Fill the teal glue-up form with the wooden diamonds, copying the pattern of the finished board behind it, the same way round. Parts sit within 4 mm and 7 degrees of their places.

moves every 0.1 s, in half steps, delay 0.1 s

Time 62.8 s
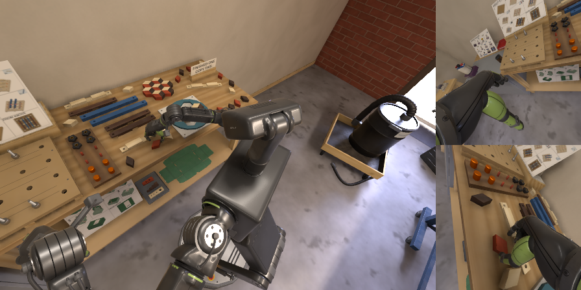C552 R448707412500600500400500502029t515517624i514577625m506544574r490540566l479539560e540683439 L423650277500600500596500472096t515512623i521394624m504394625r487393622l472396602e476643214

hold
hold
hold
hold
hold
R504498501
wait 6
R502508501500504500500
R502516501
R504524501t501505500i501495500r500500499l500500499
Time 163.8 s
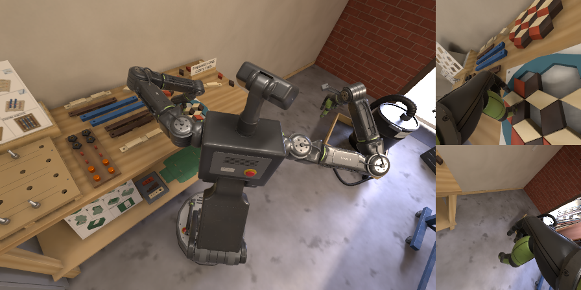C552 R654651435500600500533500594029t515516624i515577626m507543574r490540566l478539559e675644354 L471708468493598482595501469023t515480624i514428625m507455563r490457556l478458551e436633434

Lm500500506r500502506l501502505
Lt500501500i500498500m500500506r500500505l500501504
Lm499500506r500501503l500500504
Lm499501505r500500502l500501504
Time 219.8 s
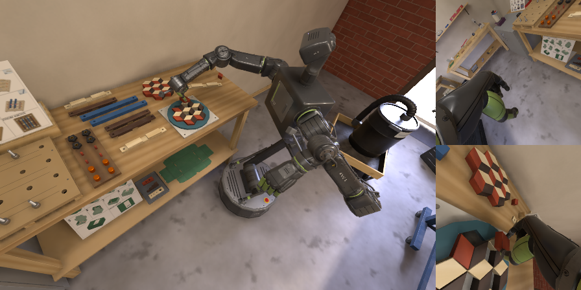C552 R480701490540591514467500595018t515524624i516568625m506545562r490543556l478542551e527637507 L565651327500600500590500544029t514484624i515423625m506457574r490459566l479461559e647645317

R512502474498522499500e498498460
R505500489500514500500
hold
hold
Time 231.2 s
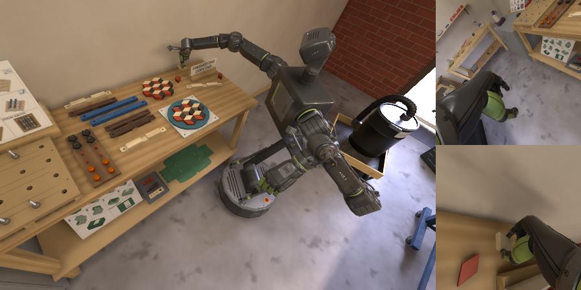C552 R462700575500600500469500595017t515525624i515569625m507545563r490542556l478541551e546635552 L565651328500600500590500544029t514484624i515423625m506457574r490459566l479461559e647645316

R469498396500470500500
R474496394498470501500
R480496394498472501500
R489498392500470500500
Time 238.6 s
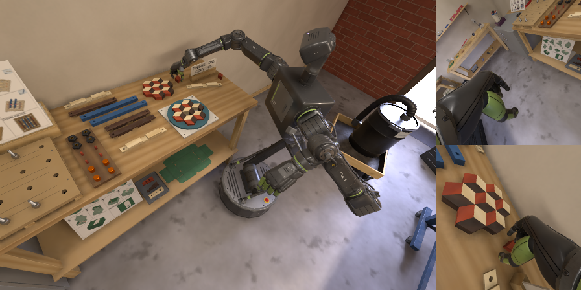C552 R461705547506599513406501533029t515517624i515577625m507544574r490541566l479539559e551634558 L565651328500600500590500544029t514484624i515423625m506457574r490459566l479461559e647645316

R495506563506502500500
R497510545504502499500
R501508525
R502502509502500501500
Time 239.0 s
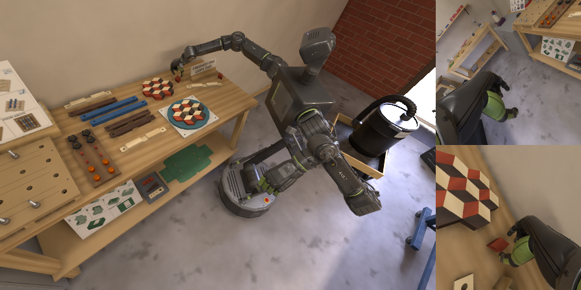C552 R459707560507599516406501535029t515517624i515577625m507544574r490541566l479539559e552637559 L565651328500600500590500544029t514484624i515423625m506456574r490459566l479461559e647645316

hold
hold
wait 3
R501496498
hold
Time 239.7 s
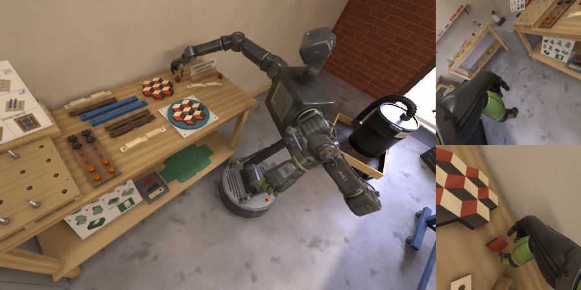C552 R459707560506598517406500534029t515517624i515577625m507544574r490541566l479539559e552637559 L565651328500600500590500544029t514484624i515423625m506457574r490459566l479461559e647645316

R502496499
hold
hold
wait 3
R502508501
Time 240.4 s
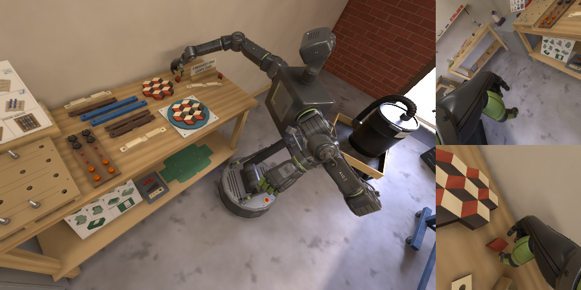C552 R459707560506598517406500534029t515517624i515577625m507544574r490541566l479539559e552637559 L565651328500600500590500544029t514484624i515423625m506457574r490459566l479461559e647645316

R502518501500498500500t500501500
R502524499t501506500i501495500m500500499
R502522501t500505500i500496500m499500500
R502516501t500505500i500493500
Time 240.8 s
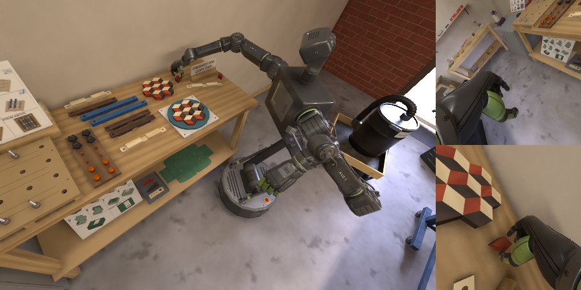C552 R460711560506598517406500534024t515520624i515574625m507544574r490541566l479539559e551638559 L565651328500600500590500544029t514484624i515423625m506456574r490459566l479461559e647645316

R502506501t500504500i500496500
Rt500504500i500496500
R502498501t500504500i500495500
Rt500503499i500496499
Rt500508498i501491498m501500497r500500498l500500498
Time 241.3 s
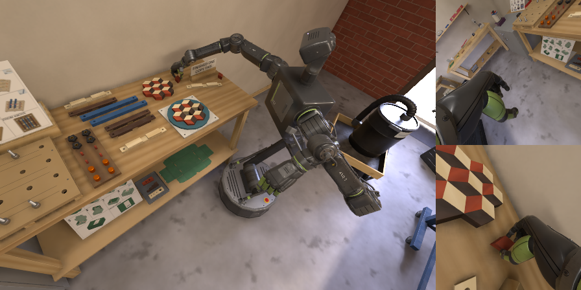C552 R459713560506598517406500534018t515524625i515570626m506543574r490541566l479539559e551639558 L565651328500600500590500544029t514484624i515423625m506457574r490459566l479461559e647645316

R502496501t501512497i502488497r500500497
R502484499m500500497l501500497
R502470499t501513497i501487497m500500497r500500497
R506454494500494500500m500500497r500500497l501500498
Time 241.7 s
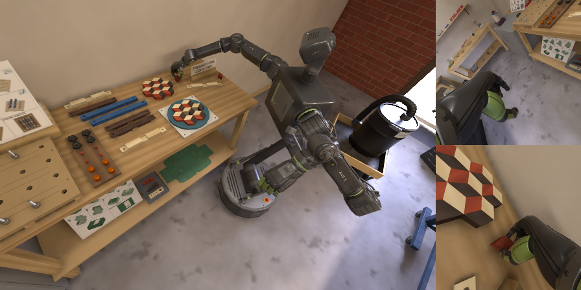C552 R459710560506598517406500534017t515525624i516569625m506544570r490541563l479539556e552638559 L565651328500600500590500544029t514484624i515423625m506457574r490459566l479461559e647645316

R512446483500486500500m500500497r500500497l500500498
R522456463500476500500
R529474444500470500500m500500497r500500497l500500498e525486520
R537490426500468500500e524488518
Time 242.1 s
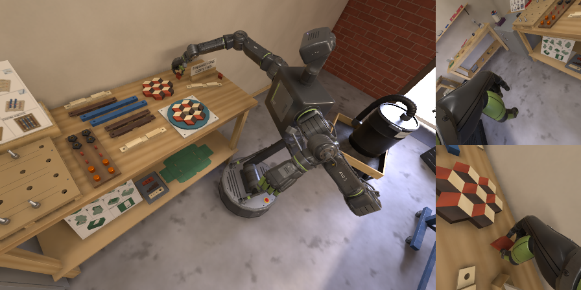C552 R462702554504598518402500521017t515525624i515569625m506544567r490541560l479539554e556636562 L565651328500600500590500544029t514484624i515423625m506457574r490459566l479461559e647645316

R543496413500468500500m500500497r500501497l500501498
R547498408500468500500
R547498406498468499500
R547498406498470499500m500501499r499501499l500501499
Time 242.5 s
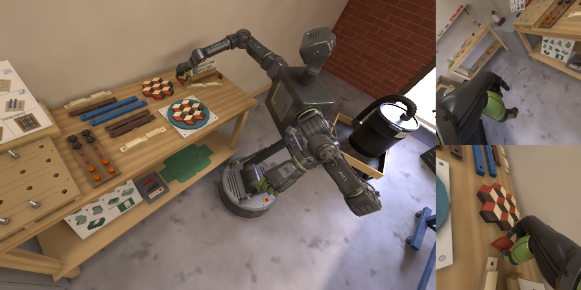C552 R471701536499598519400499497017t515525624i515569625m506544564r490541557l479540552e561635566 L565651328500600500590500544029t514484624i515423625m506457574r490459566l479461559e647645316

R549500406499470498500
R547498408499468498500e497492497
R547498408500468500500e492490493
R547498408500468500500e486494490
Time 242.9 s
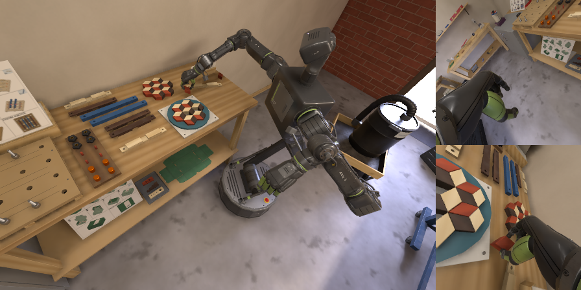C552 R483701513495598518404500471017t515525624i515569625m506545563r490542556l478541551e561634566 L565651328500600500590500544029t514484624i515423625m506457574r490459566l479461559e647645316

R547498408498468499500e485496489
R547498408498468499500e478496483
R546500410500468500500e475494480
R541498419500468500500e477492480
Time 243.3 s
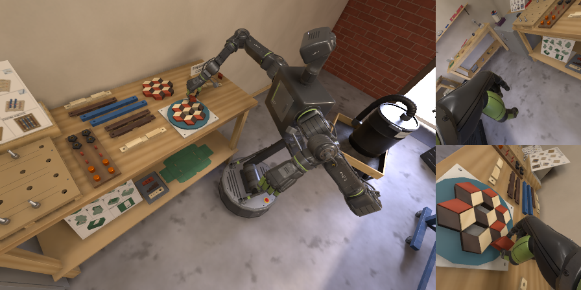C552 R493702493490598516414500449017t515525624i515569625m506545563r490542556l478541551e556633562 L565651328500600500590500544029t514484624i515423625m506456574r490459566l479461559e647645316

R535498433498470499500e482494484
R527498454498474499500
R518498470500478500500
R508498486
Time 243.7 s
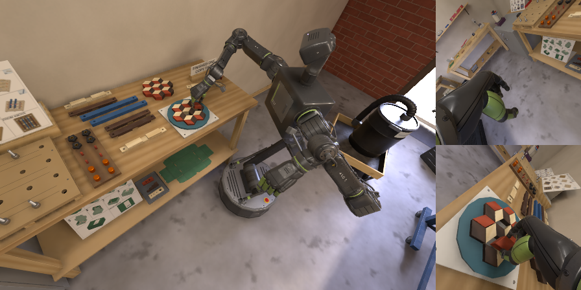C552 R499701482488598514426500433017t515525624i515569625m506545563r490542556l478541551e553632559 L565651327499600500590500544029t514484624i515423625m506457574r490459566l479461559e647645316

R503498497498496499500
hold
hold
hold
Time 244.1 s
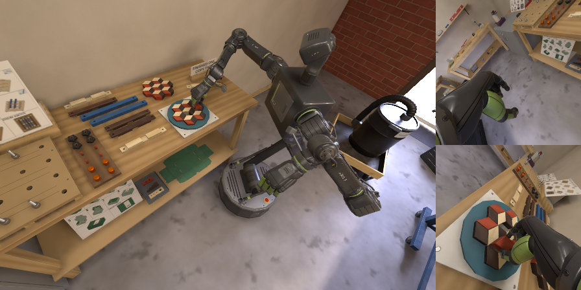C552 R499701481488598513427500432017t515525624i515569625m506545563r490542556l478541551e553632559 L565651328500600500590500544029t514484624i515423625m506457574r490459566l479461559e647645316

hold
R501500502
R501500504
hold
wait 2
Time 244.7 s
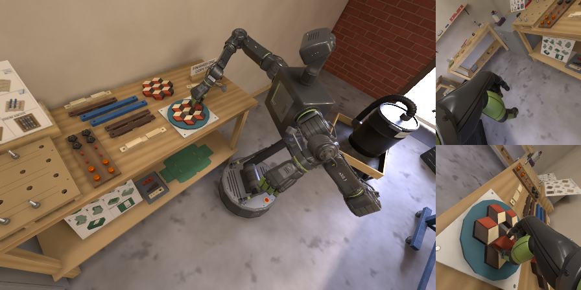C552 R499702482488598513427500432017t515525624i515569625m506545563r490542556l478541551e553632560 L565651327500600500590500544029t514484624i515423625m506457574r490459566l479461559e647645316

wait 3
R502502501
R502506501502498501500
R502510501
R502512501
R499514502t500512497r500501499
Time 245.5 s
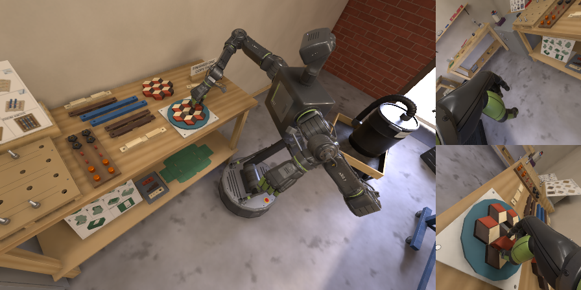C552 R499703481487598514428500431017t515525624i515569625m506545563r490542556l478541551e552633559 L565651327500600500590500544029t514484624i515423625m506457574r490459566l479461559e647645316

R499514502
R502510501
R502506501
hold
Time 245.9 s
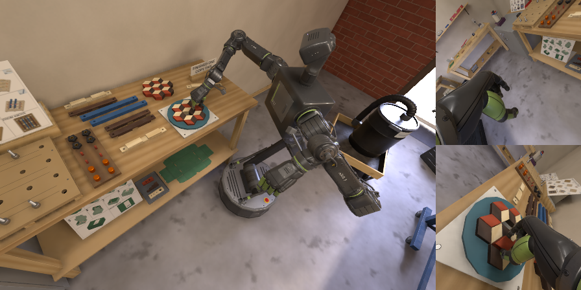C552 R499706481487598514427500431017t515525624i515569625m506545563r490543556l478541551e552634559 L565651327500600500590500544029t514484624i515423625m506457574r490459566l479461559e647645316

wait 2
Rt500506499i501494499
Rt501500500i500499500
Rt500498500i500502500
Rt500496500i500504500
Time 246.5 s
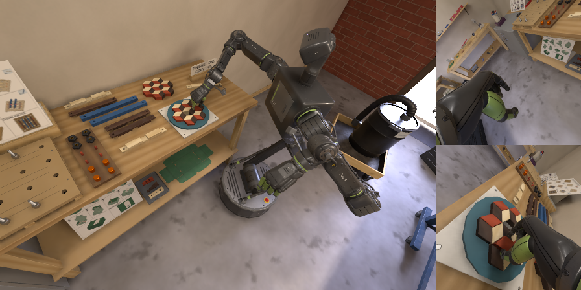C552 R499707481487598514428500431019t515523624i514570625m506545563r490543556l478541551e552634559 L565651328500600500590500544029t514484624i515423625m506456574r490459566l479461559e647645316

Rt500496500i500504500
Ri500503500m500499502r500499502l500499502
Rt500498500i500502500m500499506r500499504
Rl501498505
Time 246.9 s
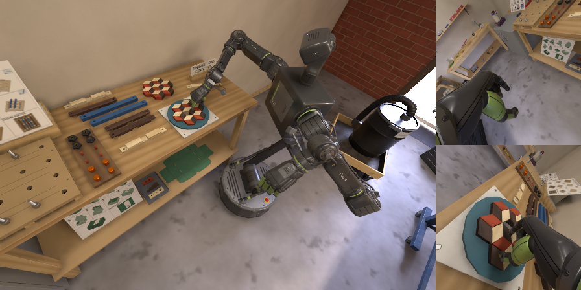C552 R499707481487598514428500431025t515519624i514574625m506544566r490542558l478541553e552634559 L565651328500600500590500544029t514484624i515423625m506457574r490459566l479461559e647645316

Rt500499500m500500506r500499506l501499503
Rm500500505r500500504
Rm500500504r500501503l500500502
Rm500500503r500500502
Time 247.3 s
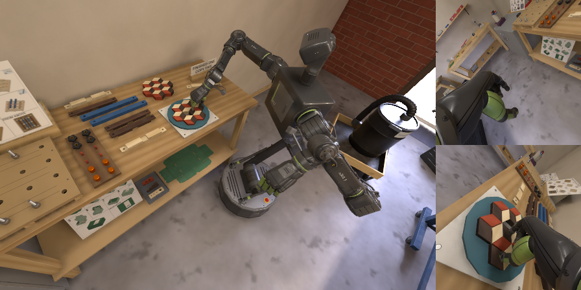C552 R499707481487598514428500431026t515519624i515575625m506543573r490542563l478539557e552634559 L565651328500600500590500544029t514484624i515423625m506457574r490459566l479461559e647645316

Rl500500502
R502494501t500498500i500502500l500500502
R502486501r500499501
R503484505500502500500l501500501
R504490514498508499500r500499501l501500501
